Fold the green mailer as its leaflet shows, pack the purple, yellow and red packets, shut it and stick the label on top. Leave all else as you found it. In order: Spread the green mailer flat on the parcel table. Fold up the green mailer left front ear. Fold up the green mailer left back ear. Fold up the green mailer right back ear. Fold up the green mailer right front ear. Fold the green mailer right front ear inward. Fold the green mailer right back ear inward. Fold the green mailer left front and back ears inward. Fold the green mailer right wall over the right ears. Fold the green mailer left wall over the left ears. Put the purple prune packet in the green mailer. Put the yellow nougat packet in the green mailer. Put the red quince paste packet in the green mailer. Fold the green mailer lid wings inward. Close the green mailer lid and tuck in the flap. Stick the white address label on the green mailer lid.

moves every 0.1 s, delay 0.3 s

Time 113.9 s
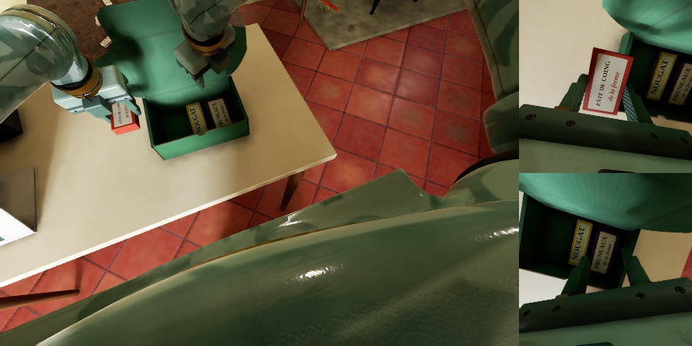C567 R473597354483594530562486577048e549517333 L424608331493598519594500533053e389562261

R519478530504464491500 L511504504
R508483534504466493500 L503501501
R502488529503474495500
R500493520502483497500
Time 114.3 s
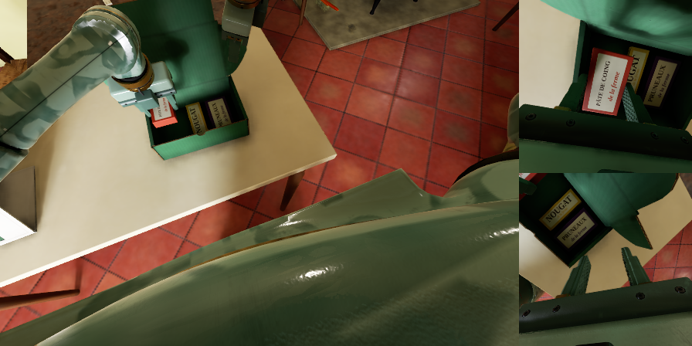C567 R488585362481595524509478597048e567516333 L440613339493598520594501533053e401564271

R499496509502492498500 L500499499
hold
hold
hold
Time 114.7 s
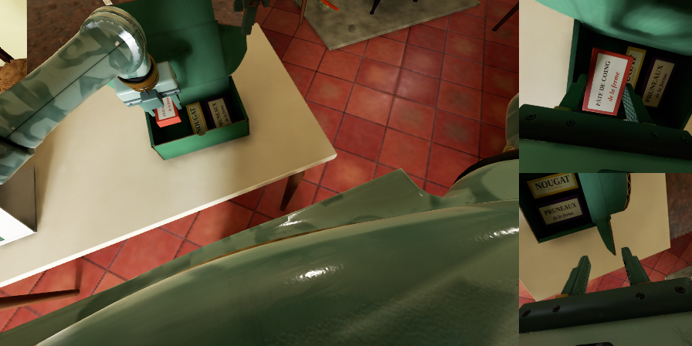C567 R491580374480596520470475592048e567519333 L441613339493598520594500533053e402564271

L499508499
L499518499
L499531499
R500499500 L500540500
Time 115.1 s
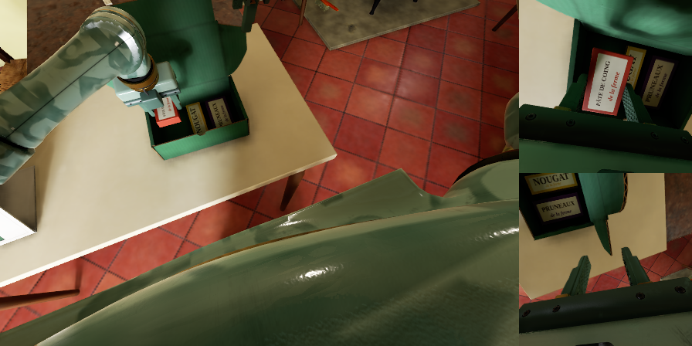C567 R491580374480596520468474591048e567519333 L441613339493598520594500533053e402564271

L500540500500500500500
L500532499
L500520499
L500509499500500500508
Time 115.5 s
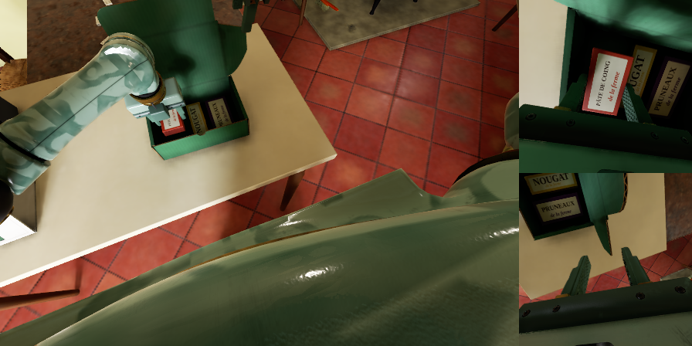C567 R491580374480596520468474591048e567519333 L440625339493598520594500533053e404570269

L500502500
hold
hold
hold
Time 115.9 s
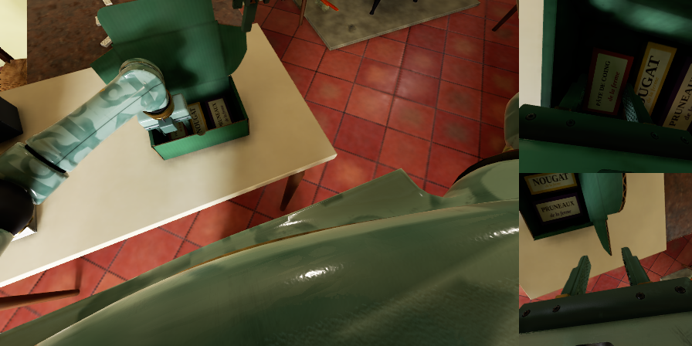C567 R491579375480596521468474591048e567519333 L440635339493598519594500533053e406575268

hold
hold
hold
L500497499
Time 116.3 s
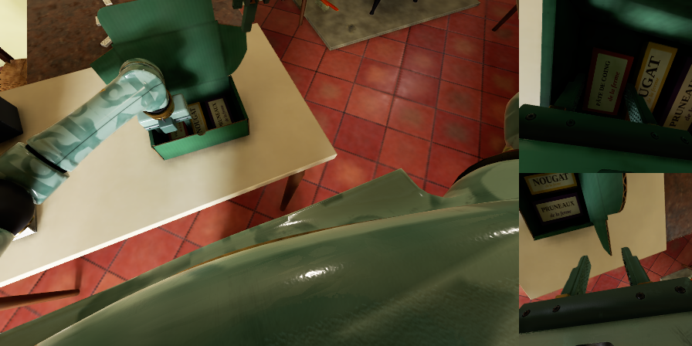C567 R491579375480596520468474591048e567519333 L440635339493598519594500533061e406575268

L500486499
L500472500
L500459500
L501454499
L500456499
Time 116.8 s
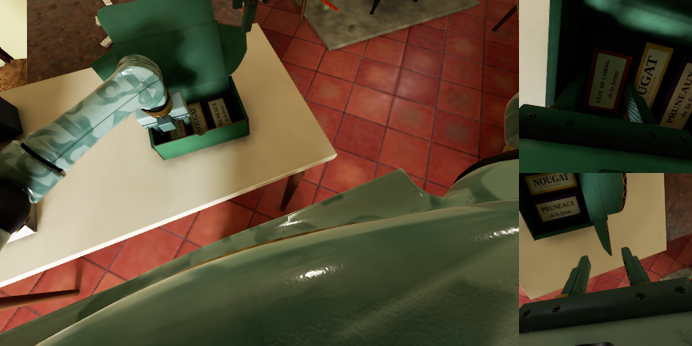C567 R491579375480596520468474591048e567519333 L440631339493598519594500533061e406574268

L499463499500501500500
L496474499501506500500
L492481498503513499500
L484479496506523499500
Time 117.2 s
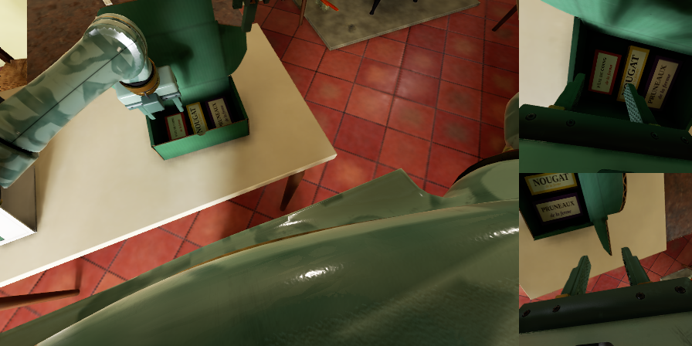C567 R491579375480596520468474591048e567519333 L440613339493598520594500533061e402566270

L478473495509531498500
L474468494510537498500e472501471
L473466494511540498500
L472467495511541499500
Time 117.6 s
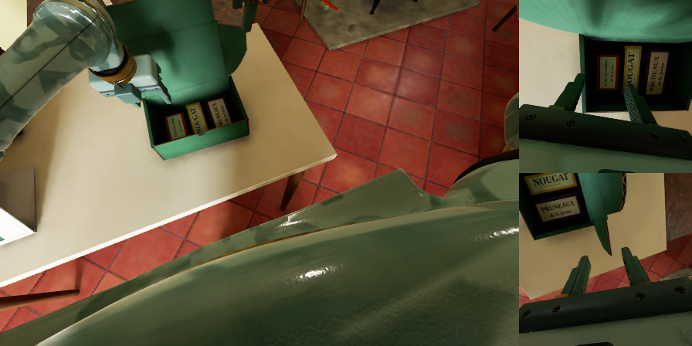C567 R491580375480596520468474591048e567519333 L435604338500596527600498508061e396563267

L470471498512540500497
L468480503515540500500
L467490508517539500500
L467500514519536501497
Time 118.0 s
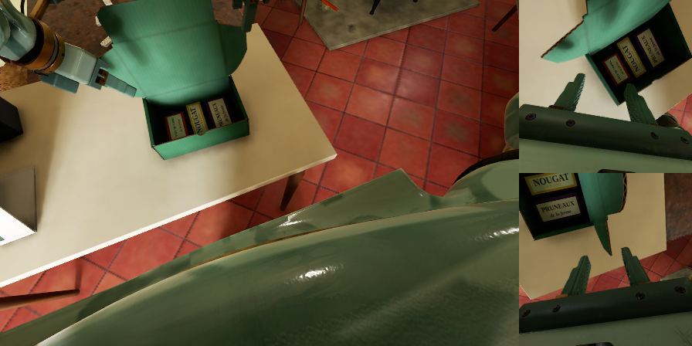C567 R491579375480596520468474591048e567519333 L424590336522591535588497452061e385562256

L468506517519532502500
L476508514515524502497
L485506509510516501500
L493502504506508501497
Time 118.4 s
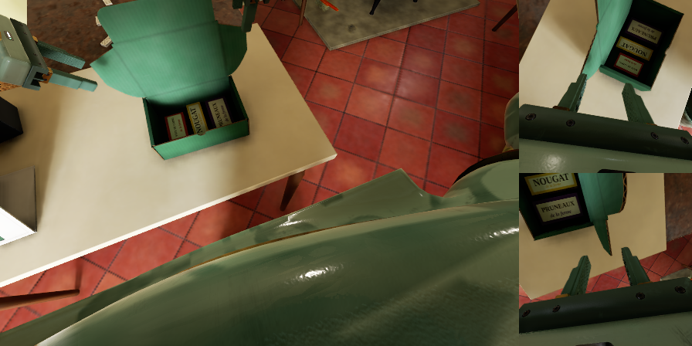C567 R491579375480596521468474591048e567519333 L410587340543582539550514415055e383564251

L498500501
hold
hold
R499507501498500500500 L503504502498500500500
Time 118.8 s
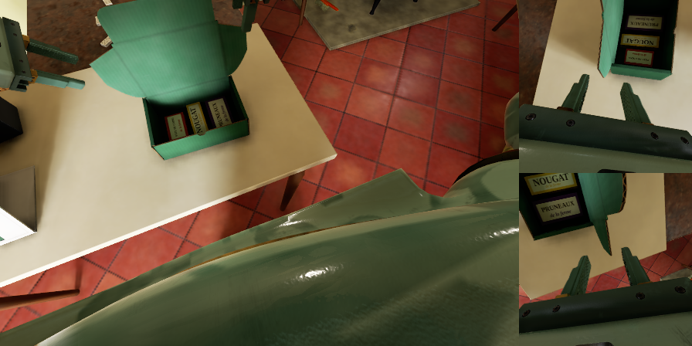C567 R491579375480596521468474591048e567519333 L404588344551577539532526409049e385565253

R497515503497500499500 L506510505497500499500
R495524506495500498500 L511517509495500499500
R494528506494501498491 L514521510494499498491
R497522499495506500500e490508502 L514517506496496498500
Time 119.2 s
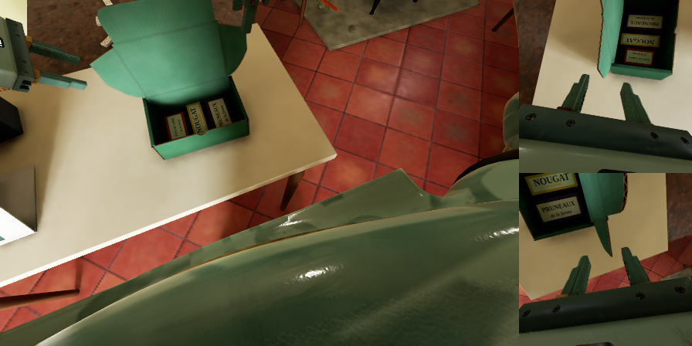C567 R490582375480596519468476592048e566520334 L405590345551577538532525408049e385566254

R501511491498511502485 L511511500498492498486
R504503485499517503500 L507506492500489498500
R504501484499521503491 L505502489501486498485e495516478
R503502485499524504500 L504501489501484497500
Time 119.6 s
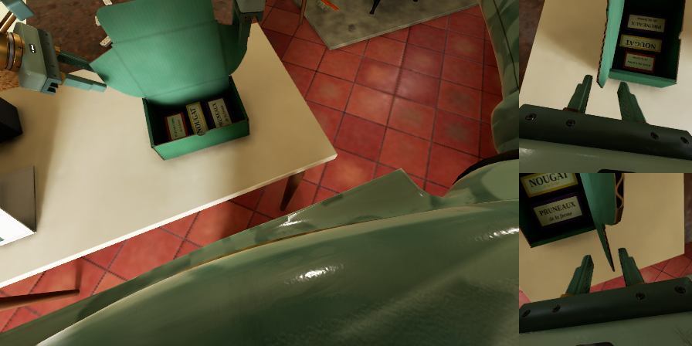C567 R489591375482598512473483595028e561525334 L410597347551578535536518408027e390567258

R501502486498525504496 L505501490501482497495
R500502486498526505500 L507502489501480496500
R499502487498527505500 L508501490502477496500
R497501488498527505500 L509501491502476496500
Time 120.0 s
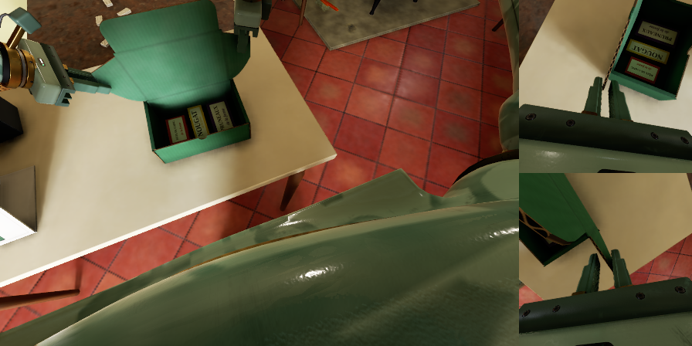C567 R490593370482597517505483599015e564522334 L413599344545576546555517418006e388573250

R495501489499527505497 L510501492502476496500
R493501489499527505500e488489499 L511501494502476496500
R493501490499528505500e488486498 L511501495502476496500
R493501490499528505500e487488498 L512501495503476496495
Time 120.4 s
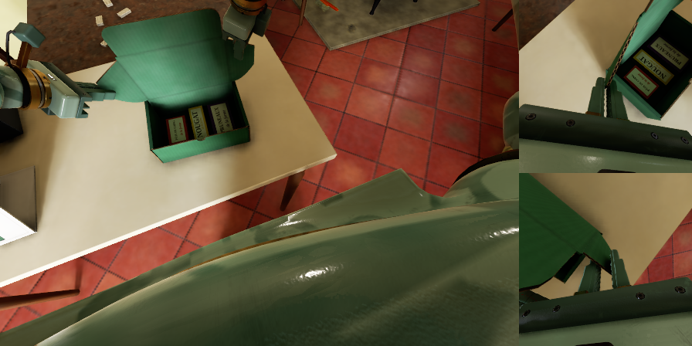C567 R489594365483596521543488589014e565519334 L416600340531573560580514441005e386579240

R492501490499527505500 L512502495503476496500
R491500492499527506500 L512502497502476496500
R490500493499527506500 L512503498502476496500
R489500494499527506503 L513501500502476496500
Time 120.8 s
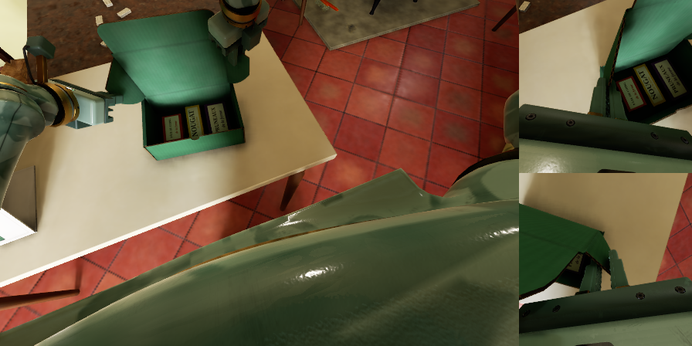C567 R486595361486595526575493565013e560515333 L420601338512569571596511473002e389585235

R489500494499527506500 L513501500502476496500
R489500495500527506500 L513502500503477497500
R489501495501526506500 L514502500504479498500
R490501496501521505500 L512502500504484499500
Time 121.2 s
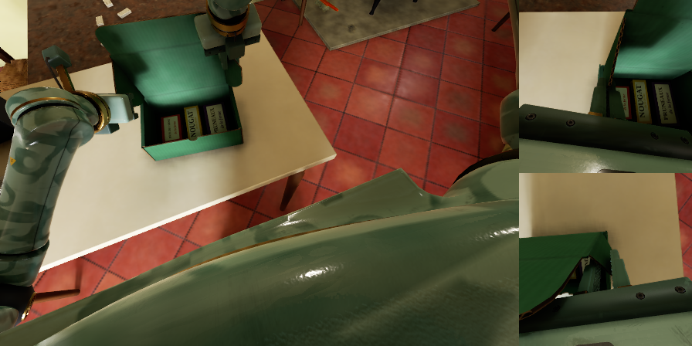C567 R483595358489595530595501531016e554512332 L425602337490567574599504510002e400594237

R492500497501515504500 L510501500503490500500
R495500499501508502500 L507500501501496501500
hold
hold
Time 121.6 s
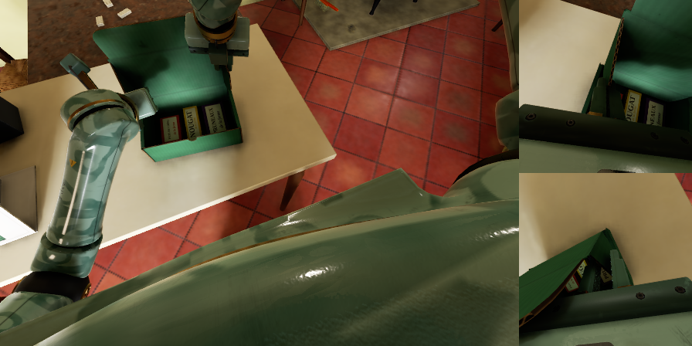C567 R479596357492594534600509497016e547509331 L429602337471564571592498539002e416601240

L503500500
R498499499500500499500 L503500500501502502500
R498499498500503500500 L504501499502502502500
R497500497501506501500e496502500 L504503498504502503500
R497501495504508503500e495505501 L504505496508502504500
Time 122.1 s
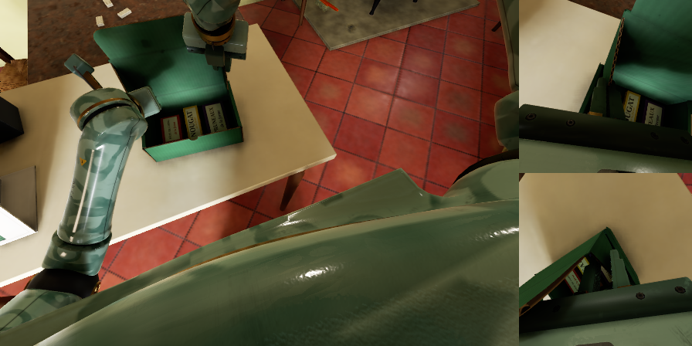C567 R479596357492593535599511493016e546509331 L429602337469564571591497542002e419602241

R497502493507509504500 L504507495510502505500
R499503492509506504500 L504507495510503505500
R501505491510502503500e496504501 L503508494510503504500
R502506491511500502500e499511503 L502509495510504504500e491498488
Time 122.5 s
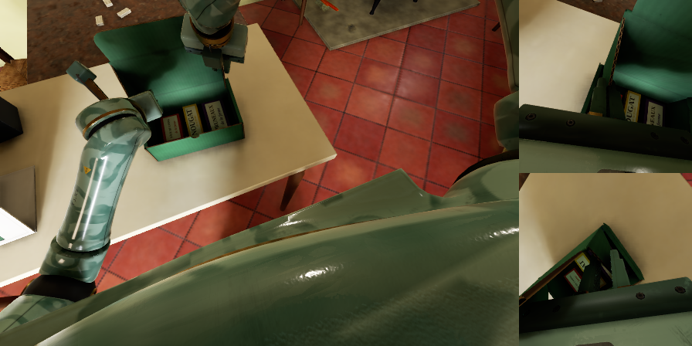C567 R478596356493592538598514486016e545509331 L430603336468558575591496542002e418603238

R502506492511499502500e500516505 L501509495510504505500e483497483
R502507492511497501500e500519505 L500509495510505506500
R502506492511496501500e501521505 L499509495509505506500
R502505494509497501500e501518504 L500507496506504504500
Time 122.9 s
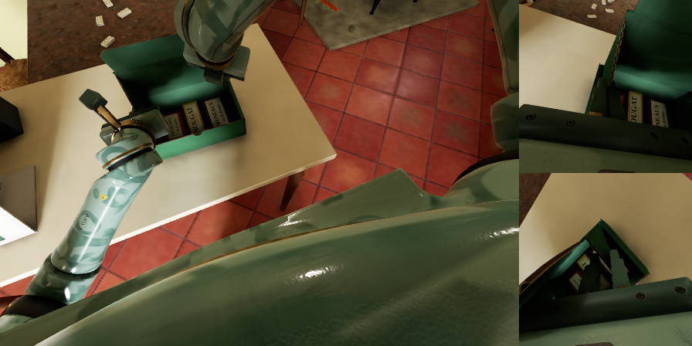C567 R479598352491585551596521483016e543511331 L430606334467545583592495539002e412603230

R502503496507498501500e502512503 L500505497504503503500
Re500506501
L500501499501501500500
hold
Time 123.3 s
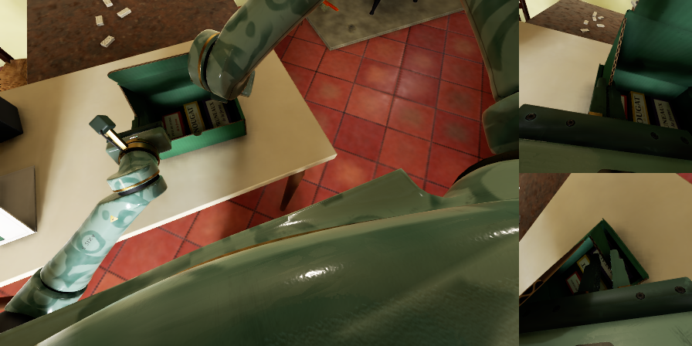C567 R480601349487577563597524491016e544518333 L430609332470532590595498533002e406601224

R500500499
R500500499501498499500
R503500500502492495500e510509503
R507498499503485490506e521517505
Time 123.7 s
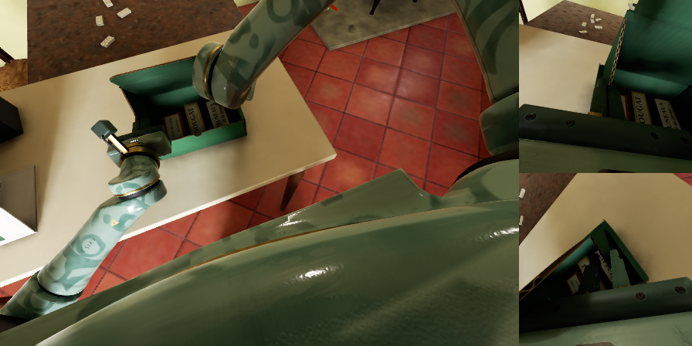C567 R480601349486574565597525492016e544520334 L430610332471530591595498531002e405601223

R514487492502477485500e532510504
R520473485501470481500e538488500
R530463492499467477503
R536460507498467475515
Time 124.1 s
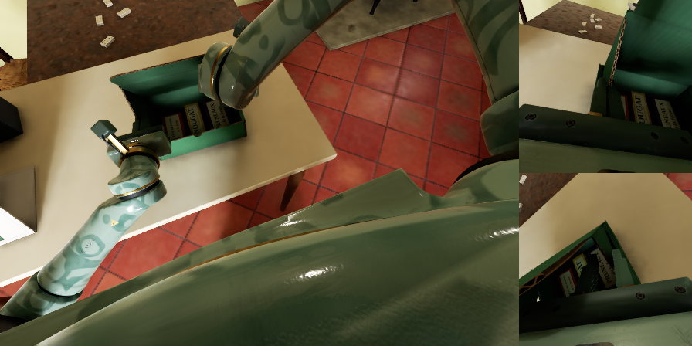C567 R482601348483574565599515508022e548524334 L430610331471530591595498531002e405601223

R525458524497468475500
R507457535497467476513
R491457538497467477500
R482461533497466478508
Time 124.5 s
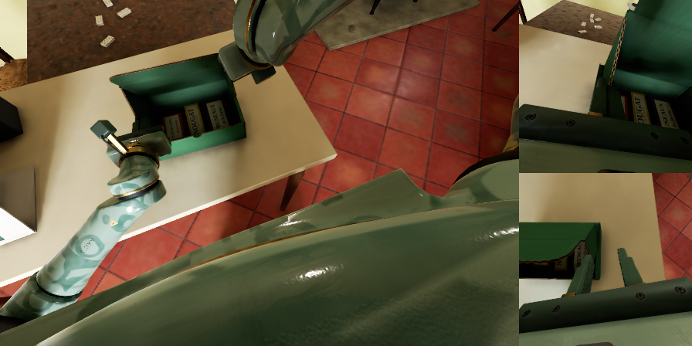C567 R494585348481581555584485553037e567514332 L430610332471530591595498531002e405601223

R466474515496464480500
R451489495496462481507
R442498482496462482500
R441500479496464484504
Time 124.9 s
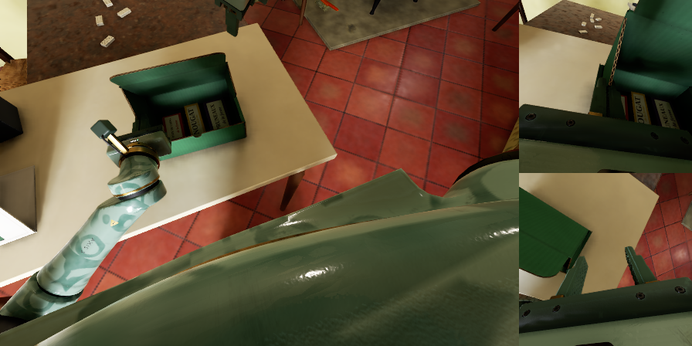C567 R490569362485590541541468585058e570506329 L430610331471530591595498531002e405601223

R452500483497470488500
R466500488498479491500
R483500493499489495500
R495500497500496499500
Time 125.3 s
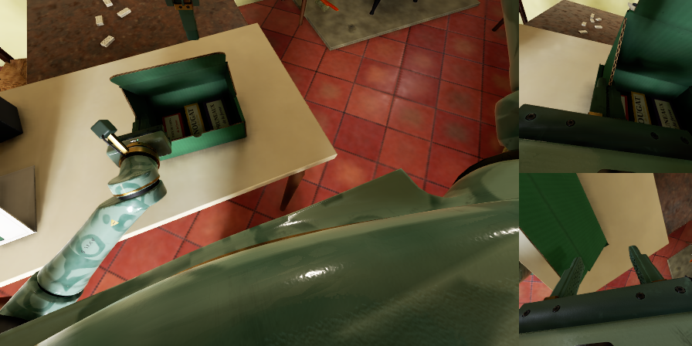C567 R466568356490596527484471594069e546507330 L430610331471530591595499531002e405601223

hold
hold
hold
hold
